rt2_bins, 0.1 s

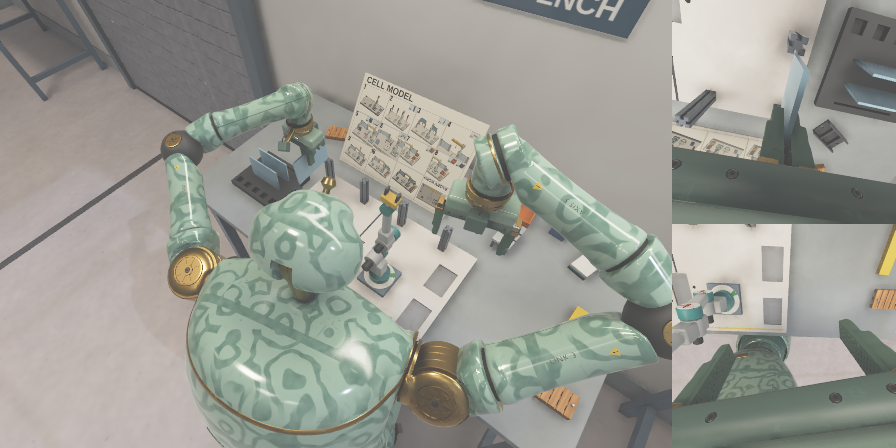R 365 -214 317, -1 0 -100, 0 -100 0, 110. L 563 253 165, 5 -2 -100, 27 96 0, 3. Base. Camera -62 -183 909, 49 29 -82, 43 -90 -7

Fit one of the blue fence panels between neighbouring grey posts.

0 128 128 128 128 128 128 0 128 128 126 128 128 128 255 128 128 128
